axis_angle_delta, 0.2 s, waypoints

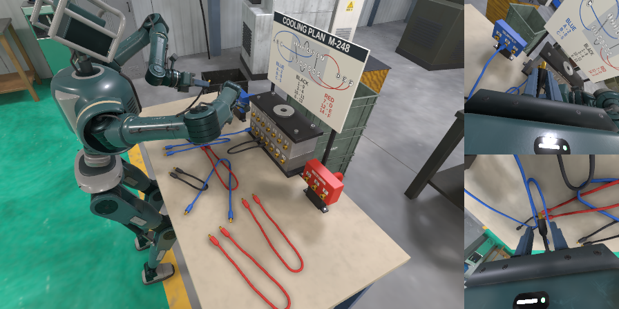R 453 -112 169, -9 40 -91, -22 -90 -37, 34. L 432 -23 315, 92 6 -39, 24 -86 45, 16. Base. Camera 109 -960 808, 32 67 -67, 90 -43 1

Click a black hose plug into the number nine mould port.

right position: -0.1 0.5 -1.2
left position: 0.0 0.0 0.0; rotation: -0.98 -0.18 -0.11 0.1; gripper: 0.0
base: 0.0 0.0 0.0
